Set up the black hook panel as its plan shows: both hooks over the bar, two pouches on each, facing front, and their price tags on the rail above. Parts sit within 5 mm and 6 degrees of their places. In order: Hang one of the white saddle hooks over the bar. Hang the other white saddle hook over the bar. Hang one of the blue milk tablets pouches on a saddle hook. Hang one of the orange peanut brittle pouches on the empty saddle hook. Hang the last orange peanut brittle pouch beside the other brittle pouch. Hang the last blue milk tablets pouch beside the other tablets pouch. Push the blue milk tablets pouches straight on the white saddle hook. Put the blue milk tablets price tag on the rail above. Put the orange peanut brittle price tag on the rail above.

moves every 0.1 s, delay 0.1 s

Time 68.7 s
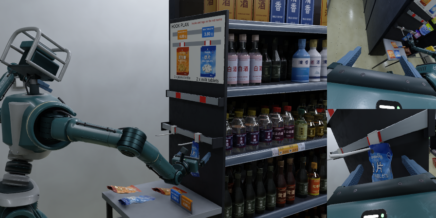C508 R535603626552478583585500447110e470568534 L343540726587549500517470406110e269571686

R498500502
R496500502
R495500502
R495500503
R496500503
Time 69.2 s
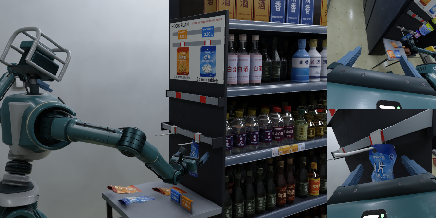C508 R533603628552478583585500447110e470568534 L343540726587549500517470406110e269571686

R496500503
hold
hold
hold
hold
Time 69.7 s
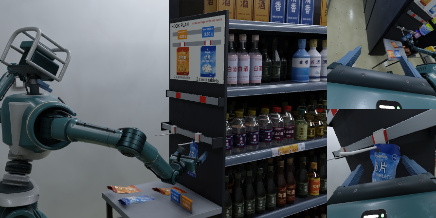C508 R532603628552478583585500447110e470568534 L343540726587549500517470406110e269571686

hold
hold
hold
hold
hold
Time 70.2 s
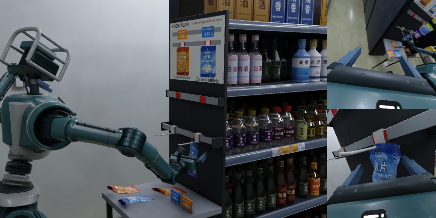C508 R532603628552478583585500447110e470568534 L343540726587549500517470406110e269571686

hold
hold
hold
hold
hold
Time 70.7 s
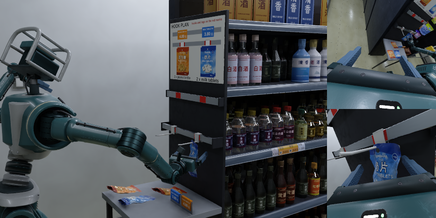C508 R532603628552478583585500447110e470568534 L343540726587549500517470406110e269571686

hold
hold
hold
hold
hold
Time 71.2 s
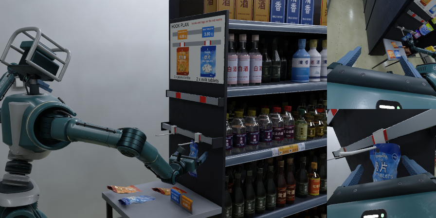C508 R532603628552478583585500447110e470568534 L343540726587549500517470406110e269571686

hold
hold
hold
hold
hold
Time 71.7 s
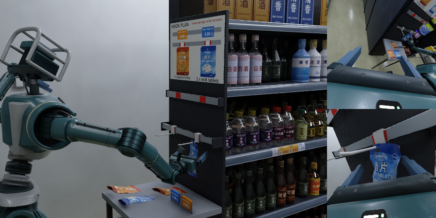C508 R532603628552478583585500447110e470568534 L343540726587549500517470406110e269571686

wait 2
R495499492
R490499483
R487498477
R485497476
R484497476
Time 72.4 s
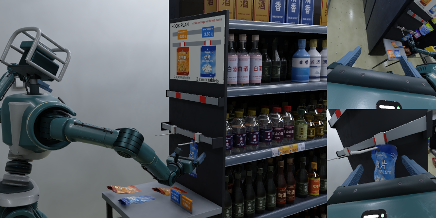C508 R527602621552478583585500447110e466567524 L343540726587549500517470406110e269571686

R483497478
R483496490
R484495503
R486495513
R489495516
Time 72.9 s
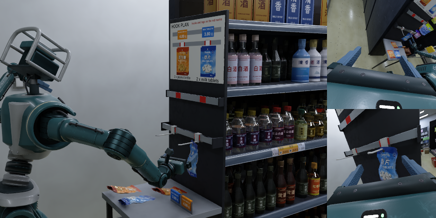C508 R518600615552478583585500447110e462566517 L343540726587549500517470406110e269571686

R494496517
R501498515
R506499512
R509499508
R508500505
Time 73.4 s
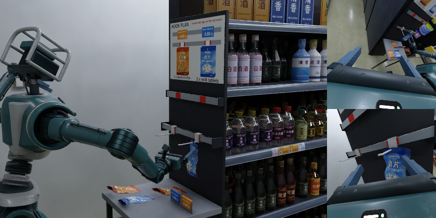C508 R517599623552477583585500447110e465567522 L343540726587549500517470406110e269571686

R507500504
R507500504
R506500504
R504500502
hold
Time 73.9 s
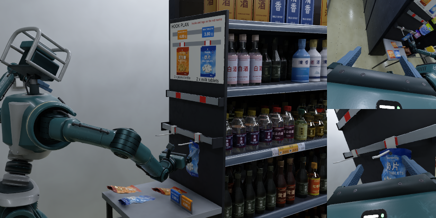C508 R521599625551478583585500447110e466567524 L343540726587549500517470406110e269571686

hold
hold
hold
hold
R494501491
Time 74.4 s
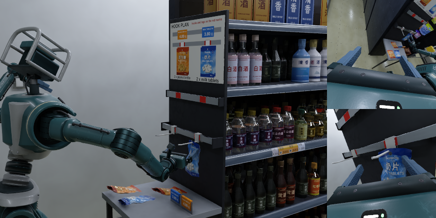C508 R521599625552478583585500447110e466567524 L343540726587549500517470406110e269571686

R489503482
R487504478
R487503480499501501500
R491504488496502504500
R496505497494502506500
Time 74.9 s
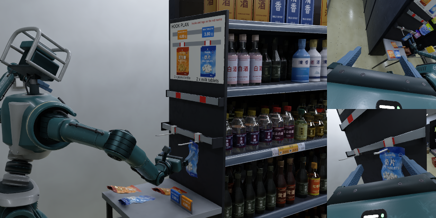C508 R516600616553480582584501446110e461566515 L343540726587549500517470406110e269571686

R497507503491503509500
R495510507489505511500
R492512510488505512500e501492500
R490515513488505512500e506490507
R489517515488505512500
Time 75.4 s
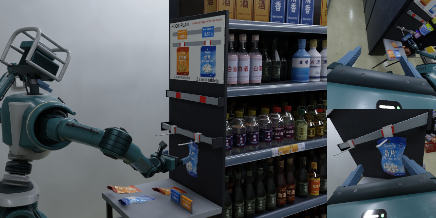C508 R512605619561506579579506439110e461562514 L343540726587549500517470406110e269571686

R489519516487505513500
R490520516487505512500e513492519
R490520516488504511500e512495522 Le500501500
R491518513490504510500e511494522
R494514510492503508500e509494520
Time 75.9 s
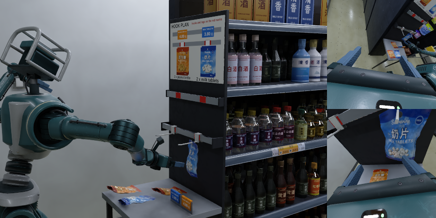C508 R507616628562537569572507431110e467558525 L343540726587549500517470406110e269571686

R495513509494503507500e508495519
R496513510494503507500e508497520
R496517513491504508500e509497525
R495522517489504510500e511494536
R495525520488504512500e510491543
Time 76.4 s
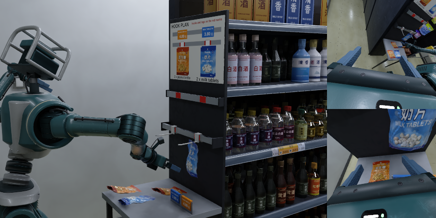C508 R504624634560555558566506425110e472556539 L343541726587549500517470406110e269571685

R497525520488505512500e508495543
R498527518488505512500e505502540
R499526516488505512500e503502539
R500525512488505512500
R501522508490504510500e499504529
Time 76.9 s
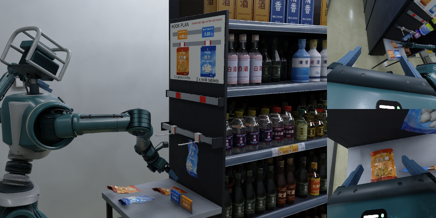C508 R503638645549579537558502419110e475555562 L343540726587549500517470406110e268571685

R501520505494503507500e499514516 Le501503504
R502515503497502504500e500514508
R502508501
hold
hold
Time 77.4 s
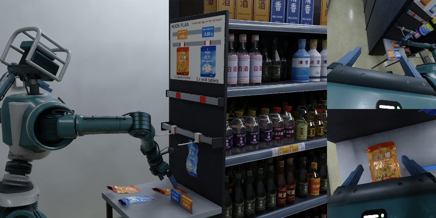C508 R504646647543586528555500416110e475560567 L343540726587549500517470406110e269571686

hold
hold
R503509501499500500500
R506518503
R506522504
R505521503
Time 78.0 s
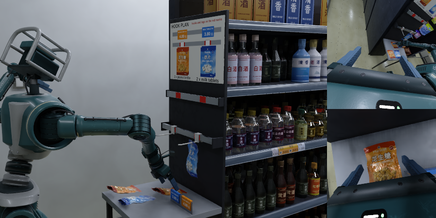C508 R506653648543586528555500416110e474564570 L343540726587549500517470406110e269572686

R504519503
R503515502
R502508501
hold
hold
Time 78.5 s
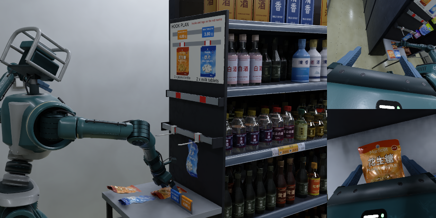C508 R507659649543586528555500416110e474568572 L343540726587549500517470406110e269571686

R500501500500500500460
R500501500500500500460
R500501500500500500460
R500501500500500500490
R500501500500500500490
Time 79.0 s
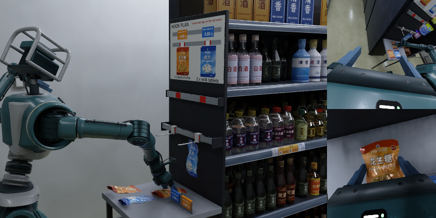C508 R507659649543586528555500416088e474568572 L343540726587549500517470406110e269572686

R501501499499500500490
R500501500500500500490
R501501499500501500490
R501501499500501500490
R500501501500500500490
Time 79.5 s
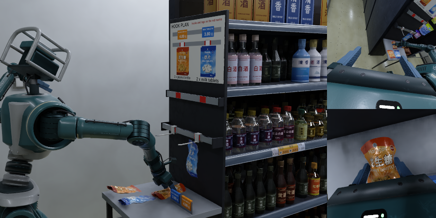C508 R507659648543586528554500416067e474568572 L343540726587549500517470406110e269572686

R500501501500500500490
R500501500500500500490
R500501500500500500490
R500501500500500500492
hold
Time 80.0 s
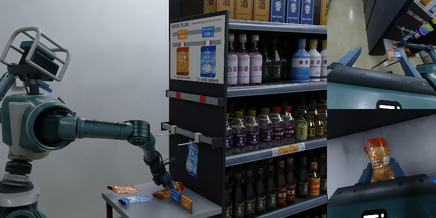C508 R507659649543586528554500416044e474568572 L343540726587549500517470406110e269572686

hold
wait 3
R501493501500500499500
R500485501501500497500
R499479504504501492500
R497478505507501488500
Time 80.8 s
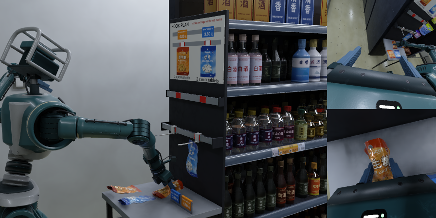C508 R507655649546584529554499416044e474566570 L343540726587549500517470406110e269572686

R494474508508501486500
R490471510508502486500
R489473509508502487500
R490479506507501489500
R491483504505500492500
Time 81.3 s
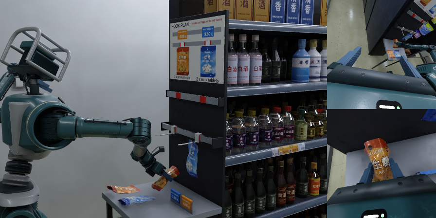C508 R502641653566565539552499414044e474566568 L343540726587549500517470406110e269571686

R490485503504500493500
R487479501505501490500
R483473500507502486500
R481468498509502485500e500498503
R480466496509501484500
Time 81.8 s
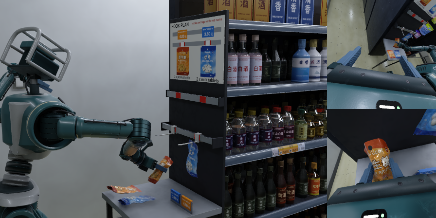C508 R495628654578545544550498413043e474566568 L343540726587549500517470406110e269572686

R482464495509502484500
R485466495509502484500
R488469496509502483500
R491473498509502484500
R495479500508501485500e498508507
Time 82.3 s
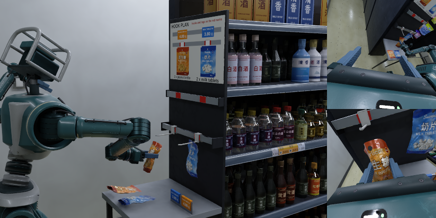C508 R486608652588508546547500411043e474566572 L343540726587549500517470406110e269572686

R500485500507501487500e498513502
R504491502505501491500
R507494504503501495500
R505496504
hold
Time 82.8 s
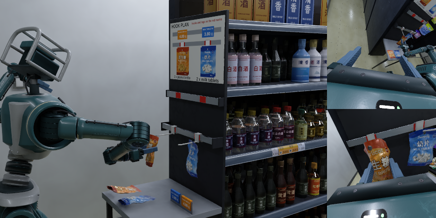C508 R487603653589491545545500411043e473570573 L343540726587549500517470406110e269571686

hold
hold
hold
R506502505
R512503509
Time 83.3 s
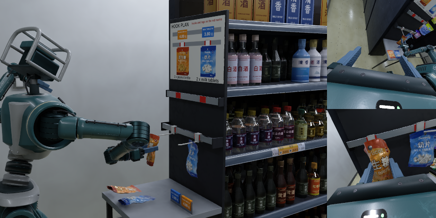C508 R488603654589491545545500411043e473570573 L343540726587549500517470406110e269571686

R513503509
R511502508
R510501507500499499500
R510501506501498499500
R511501507501496499500
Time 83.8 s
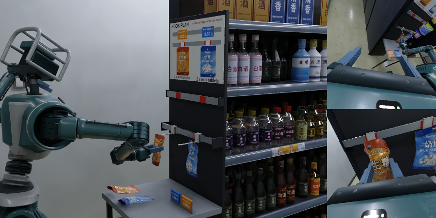C508 R495604658588490546546500411043e473570574 L343540726587549500517470406110e269571686

R512501508501495498500
R514499510502493497500
R516499511502492497500
R517499512502491497500
R517498512503491496500e500497502
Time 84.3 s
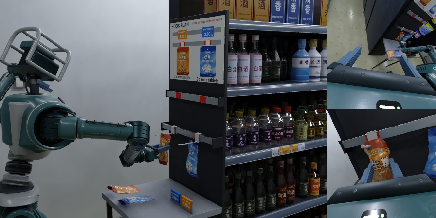C508 R503604664581484557558500418043e473569573 L343540726587549500517470406110e269571686

R517498512503491496500e500497502
R516499512502491497500e500503498
R514499510502493497500e500506495
R511499507501495498500e499508496
R505499505501497499500e499505498
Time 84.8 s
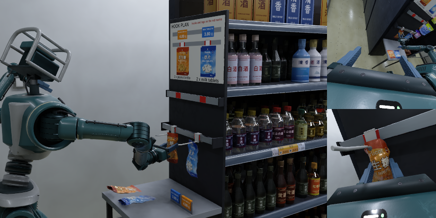C508 R511604670570477567569500428043e473571572 L343540726587549500517470406110e269571686

hold
hold
hold
hold
R501500500500500500540
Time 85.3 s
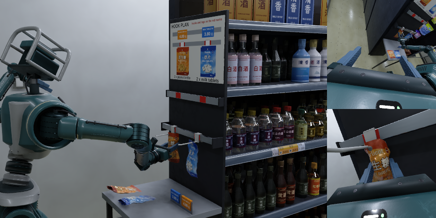C508 R511604670570476568570500428043e473572572 L343540726587549500517470406110e269571686

R501500500500500500540
R499500502500500500540
R497500503500500500540
R496500504500500500540
R496500504500500500539
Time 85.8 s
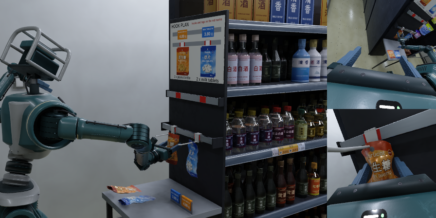C508 R511604671570476568570500428080e473572573 L343540726587549500517470406110e269571686

R496500504
R497500503
R498500502
hold
hold
